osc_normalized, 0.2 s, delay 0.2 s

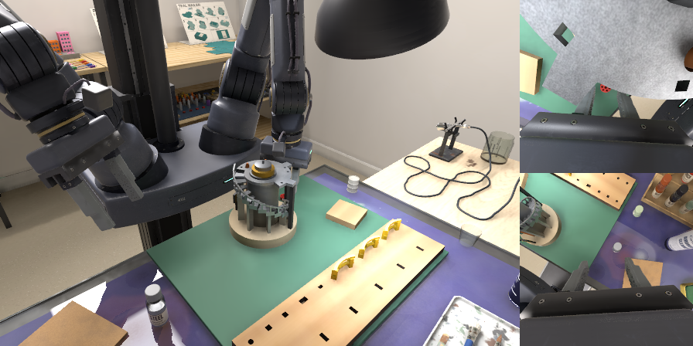R 363 -260 199, 35 25 -91, 57 -82 0, 61. L 310 129 43, 0 0 -100, -87 -50 0, 37. Base. Camera 795 -361 488, -66 56 -51, 65 76 0

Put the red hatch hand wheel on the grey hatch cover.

[0.000, 0.000, 0.000, 0.000, 0.000, 0.000, -0.12, 0.005, -0.003, -0.054, 0.000, 0.000, 0.000, 0.33, 0.000, 0.000, 0.000]
